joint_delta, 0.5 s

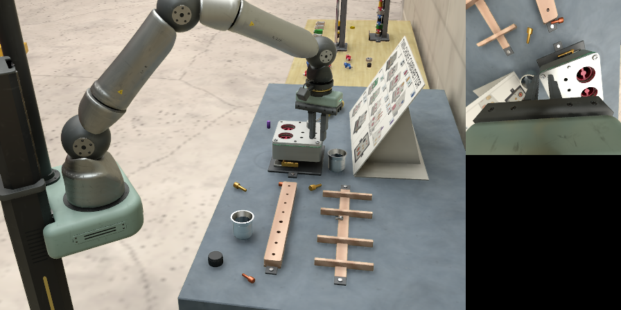R joints 19 35 6 83 -4 62 -47, 603 -155 111, 0 0 -100, -57 82 0, 19. Torso joints 478. Base. Camera -150 -1234 746, 37 80 -47, 90 -44 -4

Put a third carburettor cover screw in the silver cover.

R567505551510461488238500 B500500500
